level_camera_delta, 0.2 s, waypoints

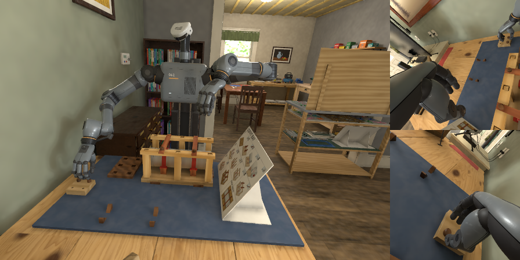R -468 521 769, 0 100 0, -4 0 -100, 32, tips 17 23 123, 26 71 125, 6 71 125, -15 71 121. L 58 198 789, 0 100 -1, 65 1 76, 36, tips 17 -21 124, 26 -73 125, 6 -73 125, -15 -73 121. Base. Camera 1322, 2 34 94, 100 -5 0

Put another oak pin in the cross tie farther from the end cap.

R497518500501499500501t500499500i500500501m500500500r500500500 L500500500500500500501t500501500i500499500m500500500r500500500 B500500500
